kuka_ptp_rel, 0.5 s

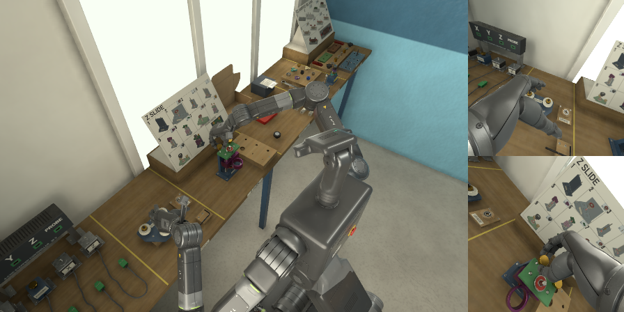R joints 118 29 -110 94 -94 54 -134, 552 -57 192, 0 -1 -100, 92 40 -1, 18, tips 15 28 124, 24 62 125, 6 61 125, -10 43 56, -22 42 51. L joints 12 61 13 137 52 -76 95, 441 304 213, 49 -59 -64, -77 -64 0, 96, tips 15 12 123, 21 -106 124, 4 -106 125, -13 -107 122, -28 -104 102. Torso joints 283. Base. Camera -135 555 1145, 47 -48 -74, -73 -68 -2

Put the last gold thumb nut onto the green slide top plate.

R: PTP_REL {A1 -0.30, A2 0.09, A3 -0.12, A4 0.34, A5 -0.67, A6 -0.44, A7 0.50}
R: GRIP(3.4)
L: PTP_REL {A1 -0.12, A2 -0.04, A3 0.13, A4 -0.07, A5 0.04, A6 0.07, A7 -0.11}
